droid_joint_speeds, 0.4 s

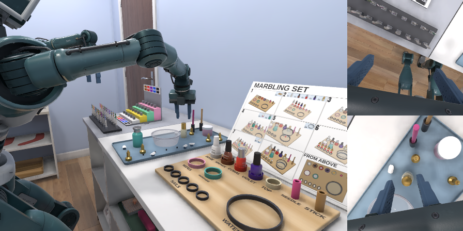R joints 105 31 -119 69 -68 58 -4, 624 -196 107, 23 17 -96, 58 -81 -1, 41. L joints 123 53 -101 112 -66 98 -122, 393 223 263, 0 0 -100, 0 -100 0, 110. Torso joints 341. Base. Camera -36 -863 335, 65 72 -23, 74 -67 -1

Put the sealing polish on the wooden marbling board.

[-0.05, -0.01, -0.01, -0.02, -0.02, -0.05, -0.01, 0.62, 0.00, 0.00, 0.00, 0.00, 0.00, 0.00, 0.00, 0.00, 0.000, 0.000, 0.000, 0.000]
